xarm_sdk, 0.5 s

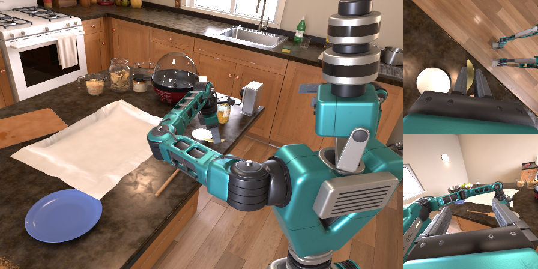R 320 -86 334, 20 98 -7, 98 -21 -4, 94. L 529 109 60, -8 -33 -94, -97 23 0, 20. Camera -408 508 700, 80 -29 -53, -28 -96 9
right.set_servo_cartesian([320.2, -85.6, 334.0, -149.4, -85.3, 47.5])
right.set_gripper_position(850)
left.set_servo_cartesian([529.4, 109.1, 60.5, 179.7, -19.9, -103.0])
left.set_gripper_position(178)

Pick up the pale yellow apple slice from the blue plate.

right.set_servo_cartesian([320.2, -85.6, 334.1, -149.4, -85.4, 47.5])
left.set_servo_cartesian([535.0, 97.3, 51.3, 180.2, -20.0, -104.2])
left.set_gripper_position(170)
